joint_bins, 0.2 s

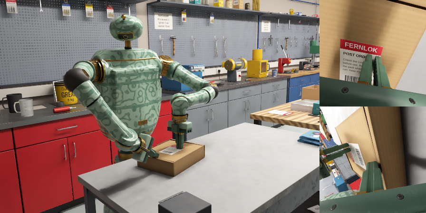R joints 98 36 -146 98 -154 -38 140, 381 -109 78, -15 81 -56, 11 -55 -83, 0. L joints 67 23 -88 108 94 -104 38, 375 44 77, 3 -5 -100, 98 19 2, 5. Torso joints 382. Base. Camera 1315 -855 525, -75 63 -19, 65 76 -4

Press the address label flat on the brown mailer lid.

128 128 128 128 128 128 128 0 128 129 125 135 127 127 135 18 128 128 128 128
